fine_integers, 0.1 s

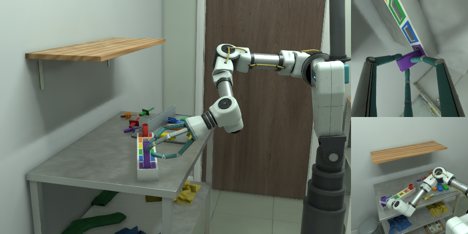R 629 323 96, 84 29 -47, -50 76 -42, 34, tips 0 -31 200, 9 5 195, -29 8 199. Base. Camera 292 1533 567, 20 -94 -27, -98 -21 1
62889,32272,9636,-8319,18815,-1042,3443,0,-3098,20017,870,497,19499,-2862,843,19922,0,0,0

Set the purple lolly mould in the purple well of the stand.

62909,32464,7431,-8404,18901,-1026,1763,100,-1494,19687,851,478,19490,-982,138,19421,0,0,0
